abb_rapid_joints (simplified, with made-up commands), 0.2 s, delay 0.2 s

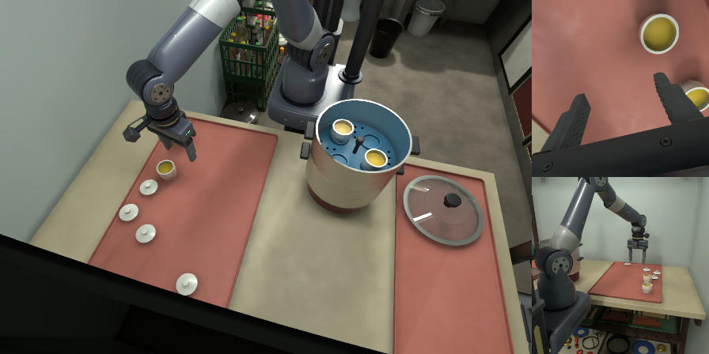R joints 33 37 79 0 64 -19, 465 -265 140, -1 0 -100, -24 -97 0, 70. Torso joints 476. Base. Camera 835 60 738, -50 -12 -86, -25 97 1
MoveAbsJ [33.2,37.3,78.8,0.0,64.3,-19.3], v10, fine, tool0;
g_MoveTo 69.9;
Set_torso [476.1];
Set_base [0.0,0.0,0.0];

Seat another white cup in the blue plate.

MoveAbsJ [38.4,47.4,71.9,0.0,60.8,-19.6], v300, fine, tool0;
Set_base [-0.1,0.1,0.0];
